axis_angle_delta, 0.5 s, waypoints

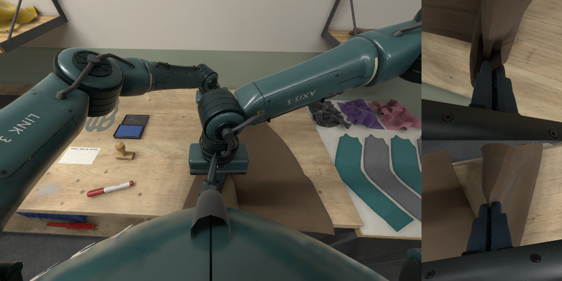R 301 -15 807, -1 0 -100, -1 100 0, 3. L 656 -28 738, 39 -21 -89, 10 98 -19, 3. Base. Head 0 49. Camera 107 0 1184, 65 0 -76, 0 -100 0

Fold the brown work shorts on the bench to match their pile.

right position: 0.0 0.0 0.0; gripper: 0.0
left position: 0.0 0.0 0.0; rotation: -0.64 -0.01 0.77 0.1; gripper: 0.0
base: 0.2 -8.2 0.1
